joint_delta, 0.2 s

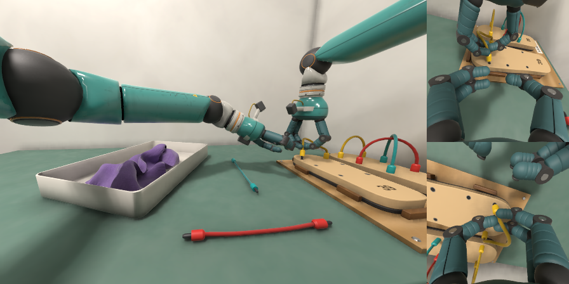R joints 115 55 -98 66 109 -78 2, 624 -240 54, 0 0 -100, 86 50 0, 0, tips 0 -8 130, 12 5 131, -12 0 129. L joints 92 26 -64 60 -54 43 -140, 592 -175 65, 1 -90 -44, -97 -12 20, 24, tips 0 21 130, 12 -20 131, -12 -20 131. Torso joints 423. Base. Camera 195 5 162, 98 5 -20, 6 -100 0

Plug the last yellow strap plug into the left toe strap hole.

R498502500504498503502501t500507495i500493496m500498499 L500500500499500500499499t500500500i500500500m500500500 B500500500
